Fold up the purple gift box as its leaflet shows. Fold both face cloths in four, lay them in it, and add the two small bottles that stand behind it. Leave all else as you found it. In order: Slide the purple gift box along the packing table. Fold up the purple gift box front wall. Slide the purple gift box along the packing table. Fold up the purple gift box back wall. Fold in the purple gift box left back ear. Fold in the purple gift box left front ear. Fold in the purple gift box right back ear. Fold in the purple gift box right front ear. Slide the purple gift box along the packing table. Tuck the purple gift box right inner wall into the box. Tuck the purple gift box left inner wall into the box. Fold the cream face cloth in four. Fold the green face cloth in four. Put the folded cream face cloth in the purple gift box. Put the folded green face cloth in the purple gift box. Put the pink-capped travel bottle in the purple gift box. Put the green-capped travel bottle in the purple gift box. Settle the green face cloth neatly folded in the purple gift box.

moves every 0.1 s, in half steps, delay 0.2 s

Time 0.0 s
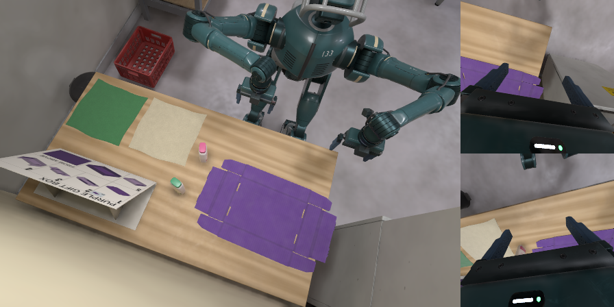C570 R530725381499600500595501468110e478683433 L612720334501600500595500468110e675677373

hold
L492506494499500502500
L479516482496500502500
L464530465493502502500
L449542452489502504496
L441548446486502505500
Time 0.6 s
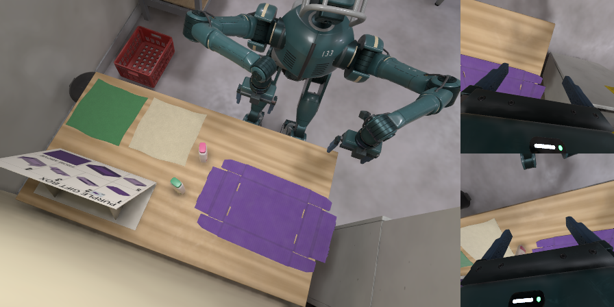C570 R530725381499600500595501468110e478683433 L608724330499600498594500467110e672678371

L438548443486502505496
L438548443486502505500e445516476
L438550443486502505500e443516480
L438550443488502506500
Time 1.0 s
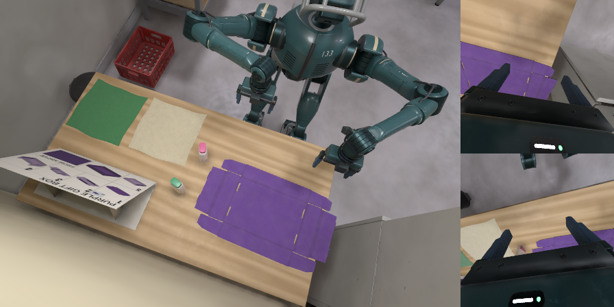C570 R530725381499600500595501468110e478683433 L597733320497599490594500466104e664681366

L438550443488502506497
L438548443485502506500
L438548443485502506500
L439550444486502505500
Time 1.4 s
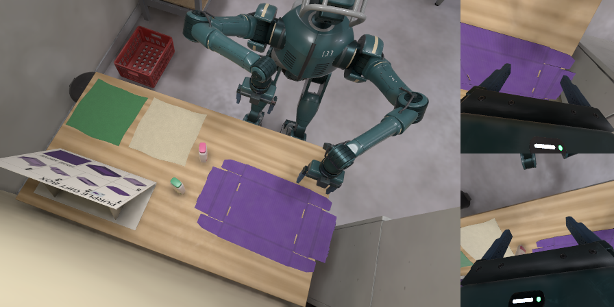C570 R530725381499600500595501468110e478683433 L584743308493598482594500465101e651686362

L441554446488502506500
L449556452489502504500
L460556463
L473550472
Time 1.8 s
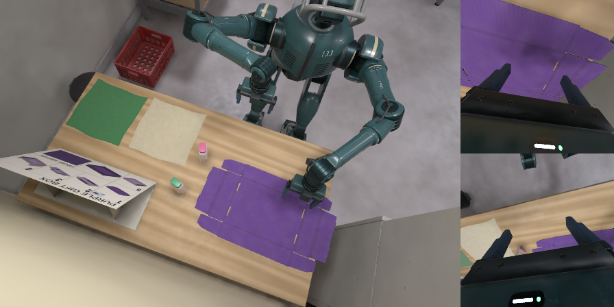C570 R530725381499600500595501468110e478683433 L572754297489596474593500463101e637695359

L482538481
L490522490
L495508496
hold
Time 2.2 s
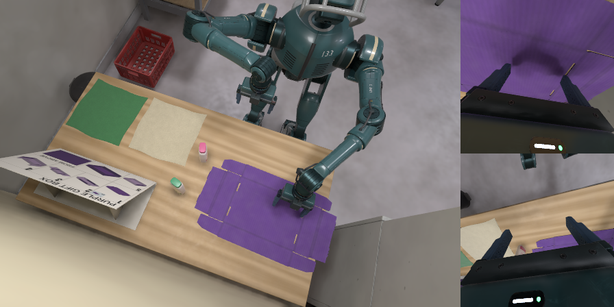C570 R530725381499600500595501468110e478683433 L566764291489595472593500463101e627704358

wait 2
L500502500
L500506500
L500508500
L500506500
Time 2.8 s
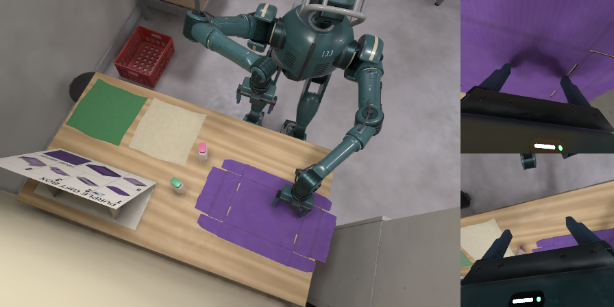C570 R530725381499600500595501468110e478683433 L566765291489595472593500463101e627705358

L500506500
L500506500
L500506500
L500506500
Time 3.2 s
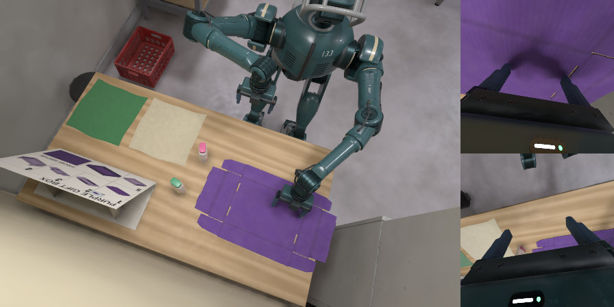C570 R530725381499600500595501468110e478683433 L566766291489595472593500463101e626705358

L500506500
L500506500
L500508500499500502500
L500500500500500500500
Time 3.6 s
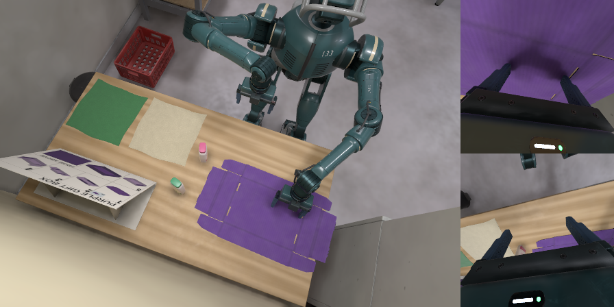C570 R530725381499600500595501468110e478683433 L566767291489595471593500463101e626706358

hold
hold
hold
hold
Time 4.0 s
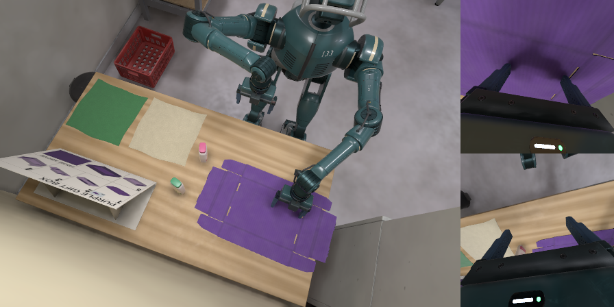C570 R530725381499600500595501468110e478683433 L566767291489595471593500463101e626706358

hold
L500502500
L500506500
L500512500
L500516500
hold
L500518500
L502518501
L506518509
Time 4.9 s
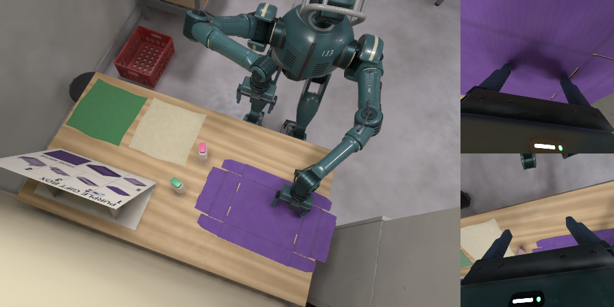C570 R530725382499600500595501468110e478683433 L566767291489595471593499463101e626706358

L510518520506500499500
L515520536508498499500
L519520544510498497500
L521518548511500498500
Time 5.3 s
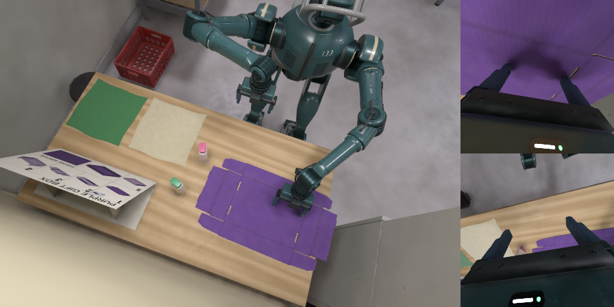C570 R530725382499600500595501468110e478683433 L568767294489595471593500464101e631704357

L523518550512500497500
L521518548512498497500
L520516550512498497500
L523516550512498497500
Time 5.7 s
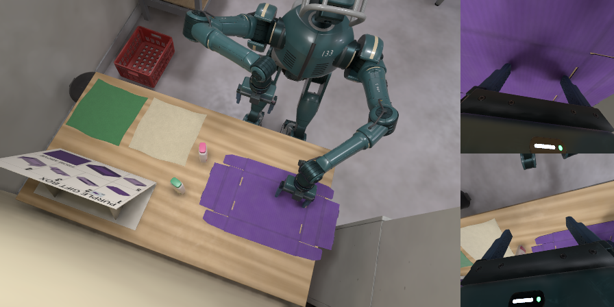C570 R530725382499600500595501468110e478683433 L572767303491597476593500464101e638700357

L523516550512498497500
L523514550512498497500
L523514550512498497500
L521512548511498498500
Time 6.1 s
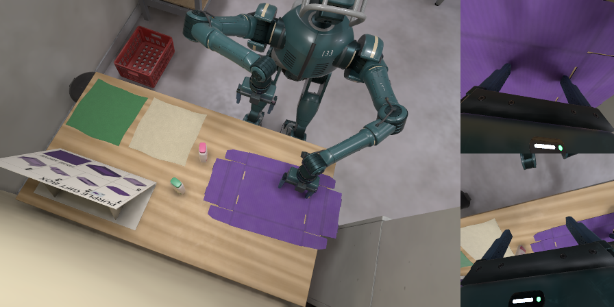C570 R530725381499600500595501468110e478683433 L576767313494598482594500465101e644697357

L521512548511498498500
L521510548511498498500
L521508548511498498500
L521508546511498498500
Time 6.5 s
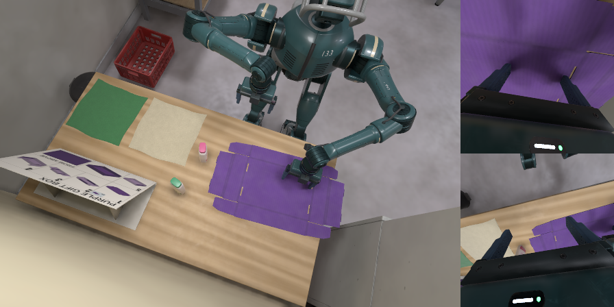C570 R530725381499600500595501468110e478683433 L579767321496599487594500466101e648696358

L521508546511498498500
L522506547511498498500
L521506546510498497500
L517504540508498499500
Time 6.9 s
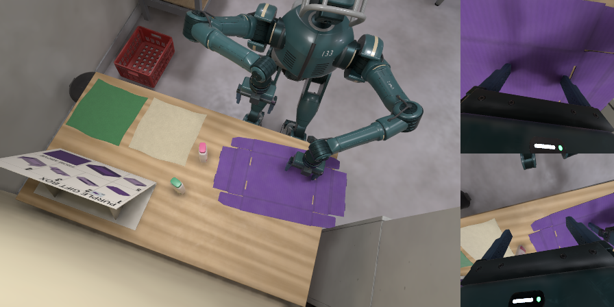C570 R530725381499600500595501468110e478683433 L583767330498600493594500467101e653695358

L515504536508498499500
L512504527
L508506519504500501500
L504506511
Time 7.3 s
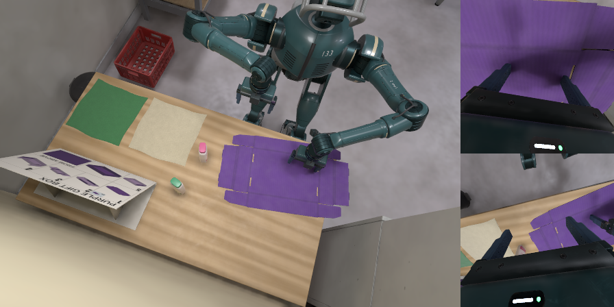C570 R530725381499600500595501468110e478683433 L587768338500600498595500468101e657694359

L502510507503500500500
hold
L502512504
hold
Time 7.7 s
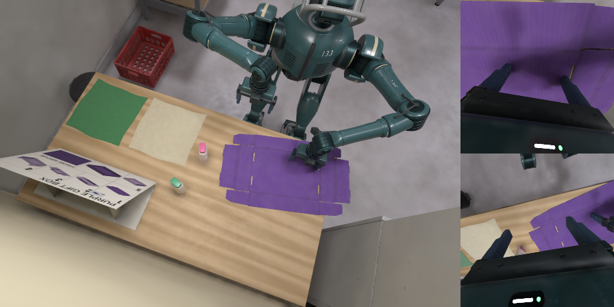C570 R530725381499600500595501468110e478683433 L588768340500600499594500467101e658694359

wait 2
L502514504
L502516504501500498500
hold
L502518504
hold
L502518507501504498500
L503518510501506498500
L504518511501510498500
L506518512501512498500
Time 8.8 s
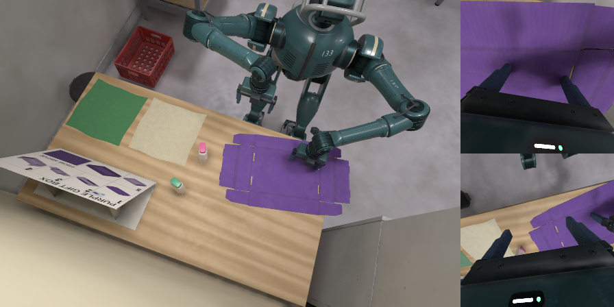C570 R530725382499600500595501468110e478683433 L588768340500600498594500466101e658694359

L507518510503512500500
L507518510503512500500
L507518510501512498500
L507518510501512498500
